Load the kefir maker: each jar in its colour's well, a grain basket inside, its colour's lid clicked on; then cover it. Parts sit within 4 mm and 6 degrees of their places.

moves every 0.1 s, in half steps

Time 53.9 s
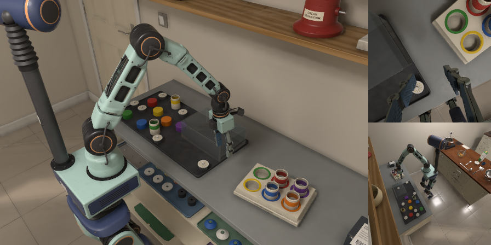C536 R530727518510599505547500412068e468595490

R410506584503472496500
R412506584503472496500
R409508586504472499500
R412508584504472499500
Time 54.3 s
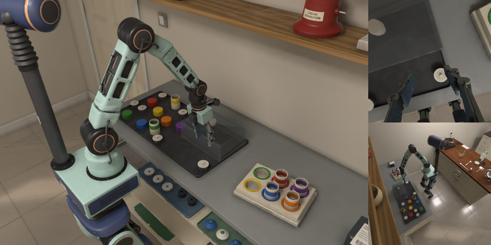C536 R510729537511599509565500424068e460592495

R412506584505470497500
R410506582505470497500
R408508584505470497503
R409508586505472497500
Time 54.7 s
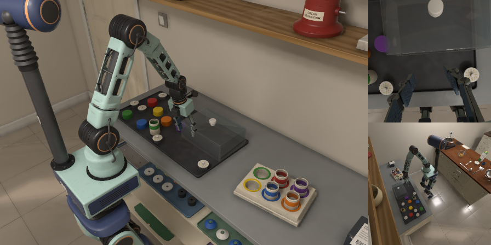C536 R491730556512598515581499441071e452591502

R410508584504472499500
R410506584506470499500
R412506584506470499500
R410506584506472499500
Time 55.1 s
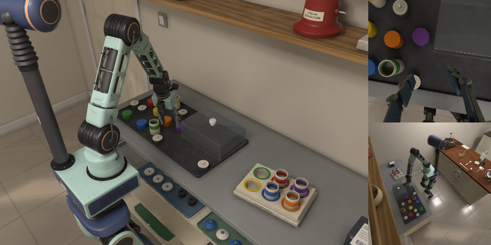C536 R471732575509597520592500460071e446592511

R412506584506472499500
R415506579506472499500
R422506572506474499500
R440504555506482499500
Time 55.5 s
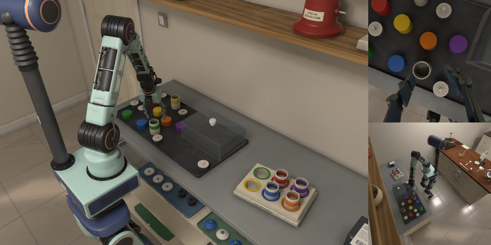C536 R454733592506597525598500479071e441596520

R462502535504488501500
R482500517
hold
R500500500
hold
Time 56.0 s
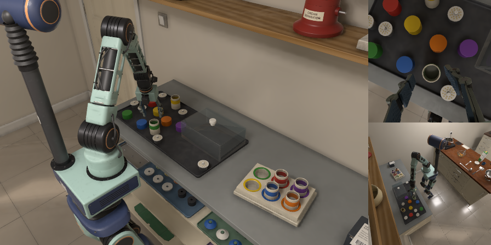C536 R450733595504596527599500483071e440597522

R500504500
R502524500
R502546498
R502556498
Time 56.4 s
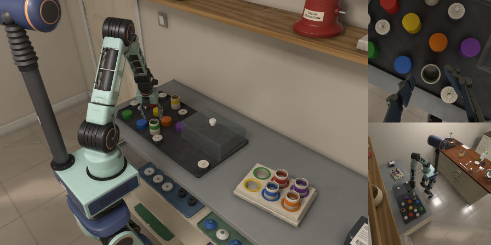C536 R450738595504596527599500483071e440600525

R500558500
R500552500
R498544500
R500526500
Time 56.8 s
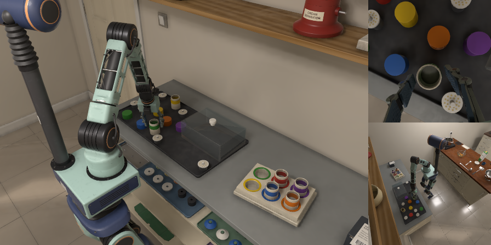C536 R450750595504596527599500483071e441606533

hold
hold
R498498498500500500472
hold
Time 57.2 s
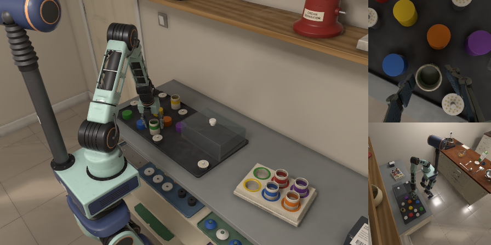C536 R450751595504596527599500483069e441607533

R500500500
hold
hold
hold
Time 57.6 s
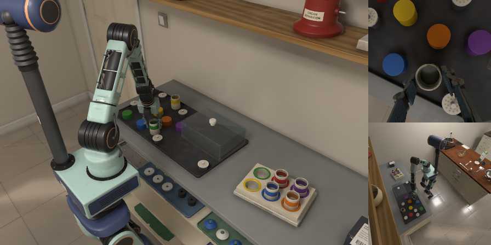C536 R450751595504596527599500483053e441607533

hold
hold
R500480500
R504454499
R515428489500504500500
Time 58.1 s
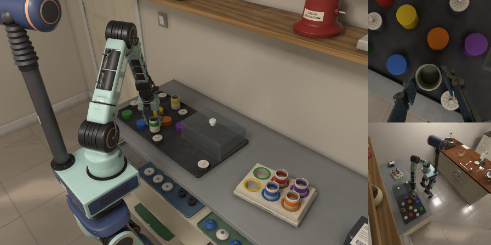C536 R451744595505596527598500482053e441604530

R531416478500508500500
R553414462500514500500
R574424447500520500500
R584436439500522500500
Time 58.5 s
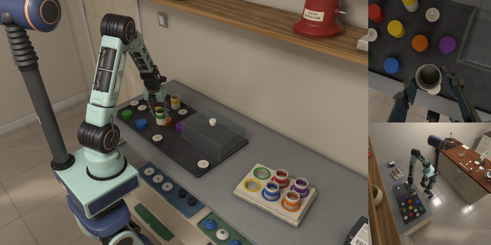C536 R464727585508596527596500470053e442593514

R593446435500524500500
R595460431500526500500
R598472428498528500500
R598482428498528500500
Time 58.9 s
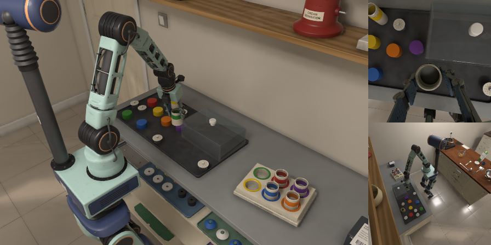C536 R484719569513596524588501452053e445588501

R600488426498528500500
R602490427500528498500
R600492426500528498500
R601496424500528500500e531504476
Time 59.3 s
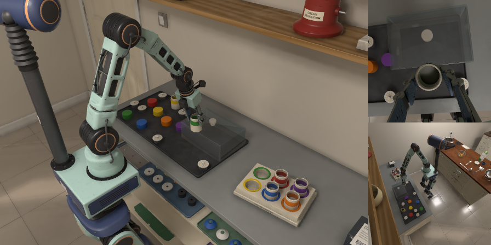C536 R506717553517596521576501435053e450587494

R600500426498526500500e536508481
R602502427498528498500
R600504426500528498500
R599510424500528498500
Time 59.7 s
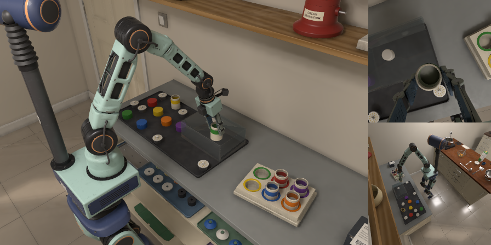C536 R528718536521596517560501420053e458590490

R600514426500528500500
R600518428498528500500
R596524429498526498500
R594532429500526498500
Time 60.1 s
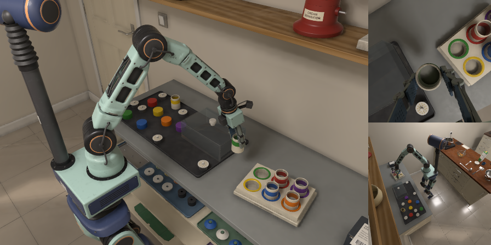C536 R550723520524596511543500409053e470596489

R594536429500526498500
R589540434500524498500
R579542442500522498500
R558534456500518498500
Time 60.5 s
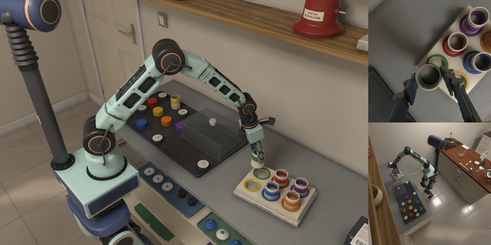C536 R568732506525597507526501403053e484607487

R538522473498512498500
R516508489
R504500499
R500498500500500498500
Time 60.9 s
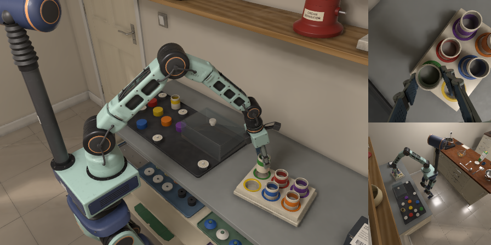C536 R572734503527596506522500403053e487610487

hold
hold
R498516500
R498532500
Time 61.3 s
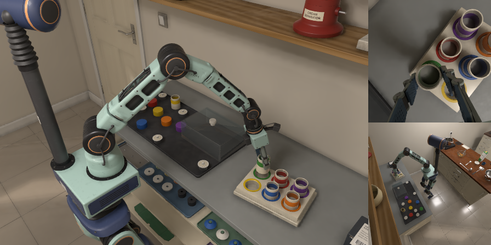C536 R572737503527596506522500403053e487611487

R498540500
R498538500
R498534500
R500530500
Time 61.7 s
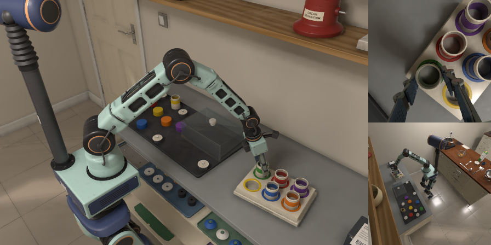C536 R572745503527596506522500403053e491615487

R500518500
hold
hold
R500502502500500500512
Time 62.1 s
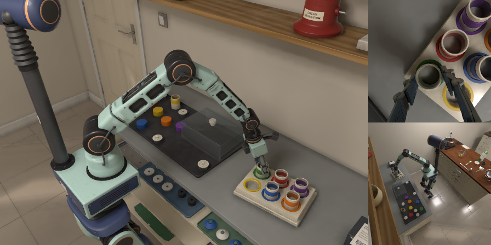C536 R572746503527596506522500403053e492617488

hold
hold
hold
hold
hold
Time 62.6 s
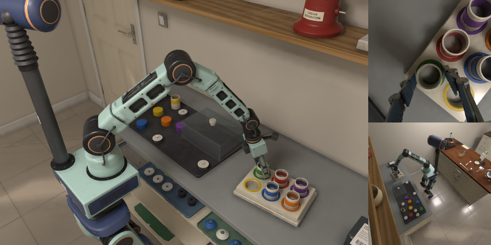C536 R572747503527596506522500403065e492617488

R500478498
R500454500
R498430502
R492418509500498500500
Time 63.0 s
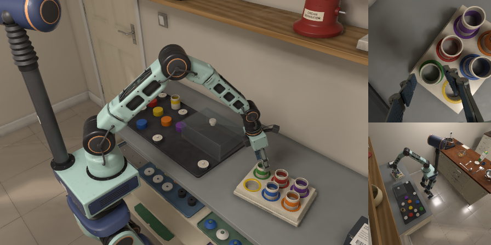C536 R571738503527596506522500403065e488612487

R482418531500494500500
R464430556500488500500
R449458582500484500500
R438482598500480500500
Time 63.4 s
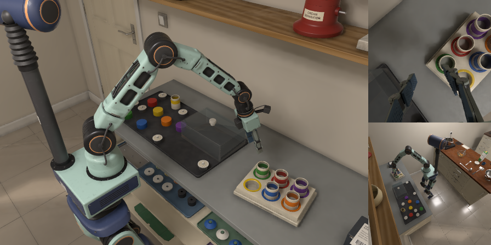C536 R562723518527596509532500405065e478602490

R434496605500480500500
R434496605500480500503
R432496605500478500503
R433496603502478498500
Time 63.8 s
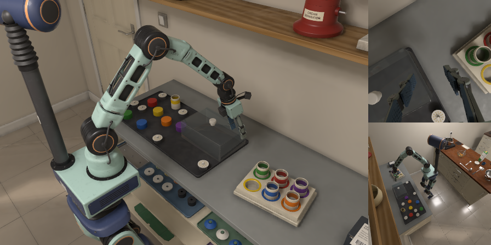C536 R548722541526596513547500412068e471599498

R432496605502478498500
R431498609500478500500
R432498607500480500500
R432498607502480500500
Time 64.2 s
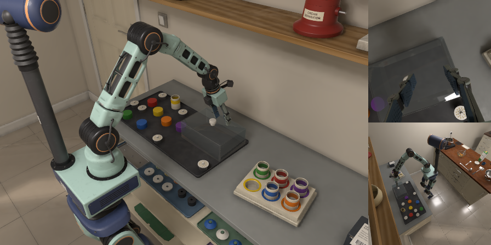C536 R533721565524595518560500420068e465599507

R432500605502478500500
R432502605502478498500
R432504607502478498500
R432506605502480500500
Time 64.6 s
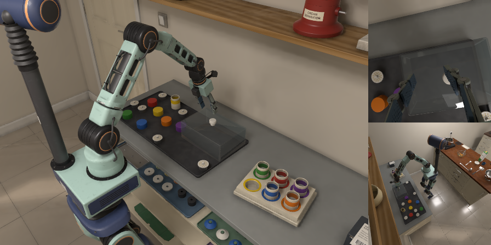C536 R518722588521595522573500431068e460601516

R432510605502480500500
R433514603502478498503
R432516605502478498500
R434518605502480498500
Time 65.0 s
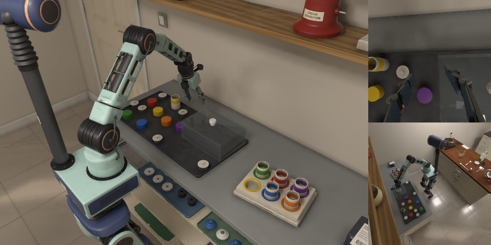C536 R504725612518595526583500444071e457608527

R433520603502480500500
R430522604502478500500
R434522603504478499500
R435522601504480499500
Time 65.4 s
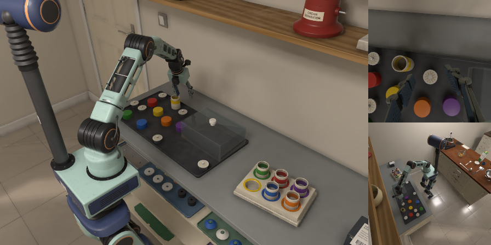C536 R489730635514595530591500458071e454620540

R438520596504482499500
R444518589502482498500
R458512569502486498500
R471508545502490500500
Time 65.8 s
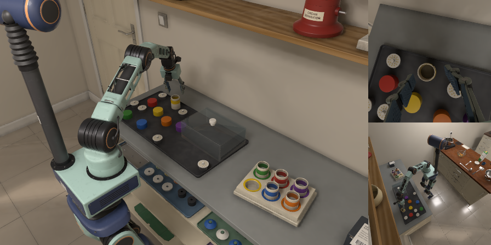C536 R478733652511594531595499469071e450635550

R485504522
hold
hold
hold
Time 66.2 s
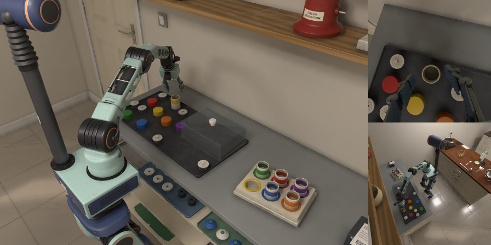C536 R477734654510594532596500470071e449638551

hold
R500522500
R500546502
R500560502
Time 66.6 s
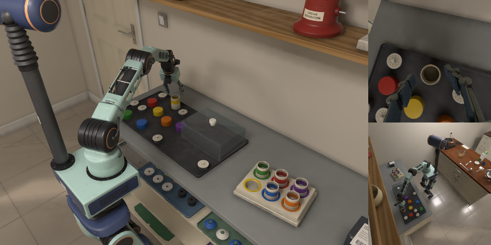C536 R477740654510594532596500470071e449641552

R500558502
R500552500
R500544500
R500526500
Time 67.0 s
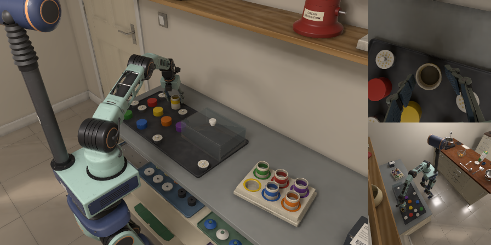C536 R477751654510594532596500470071e450648554

hold
hold
R500500500502500500472
hold
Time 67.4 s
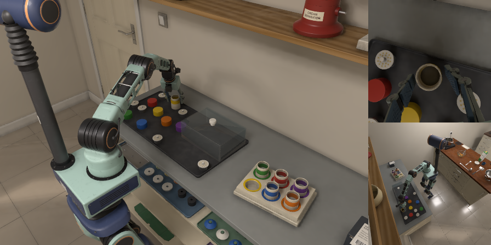C536 R477751654510594533596500470066e450648554

R500500498500500500500
hold
hold
hold
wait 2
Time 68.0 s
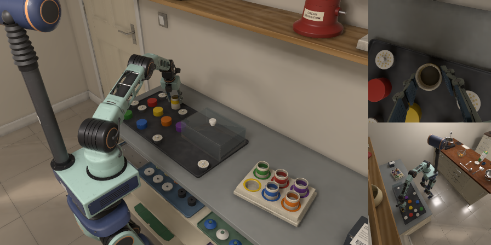C536 R477751654510594533596500470053e450647554

R500478498
R503452495
R510426482500504500500
R520416459500510500500
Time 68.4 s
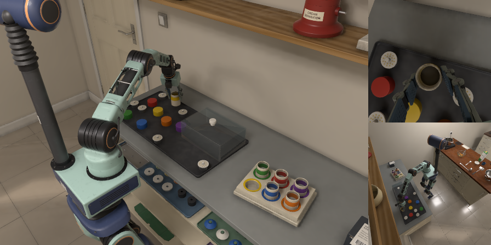C536 R477744653510594533595500470053e450640552

R534426431500516500500
R545442407498520500500
R553454396498524500500
R556456393498524502500e511422437
